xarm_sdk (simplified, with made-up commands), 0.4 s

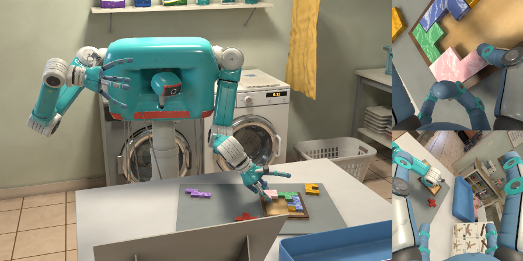R 428 -92 443, -7 98 -19, 99 8 8, 126, tips 0 -73 123, 72 0 123, 0 72 123, -72 0 123. L 422 369 38, 4 62 -79, 100 -8 0, 67, tips 0 40 123, 97 0 107, 0 -40 123, 17 0 79. Camera 1769 74 765, -94 3 -34, 4 100 -1
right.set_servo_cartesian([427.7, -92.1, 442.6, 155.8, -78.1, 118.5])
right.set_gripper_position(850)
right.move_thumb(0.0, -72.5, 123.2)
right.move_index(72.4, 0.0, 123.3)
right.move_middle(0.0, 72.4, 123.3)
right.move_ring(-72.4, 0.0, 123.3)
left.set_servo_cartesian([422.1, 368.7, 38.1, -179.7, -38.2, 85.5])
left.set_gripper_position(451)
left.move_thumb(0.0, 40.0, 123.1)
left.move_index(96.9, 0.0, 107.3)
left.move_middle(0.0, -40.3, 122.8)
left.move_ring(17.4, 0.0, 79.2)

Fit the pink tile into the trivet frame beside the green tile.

right.set_servo_cartesian([427.6, -92.2, 442.6, 155.6, -78.0, 118.7])
left.set_servo_cartesian([421.9, 369.8, 32.0, -177.3, -38.2, 84.0])
left.set_gripper_position(351)
left.move_thumb(0.0, 34.2, 122.2)
left.move_index(97.2, 0.0, 107.0)
left.move_middle(0.0, -31.7, 121.2)
left.move_ring(17.4, 0.0, 79.9)
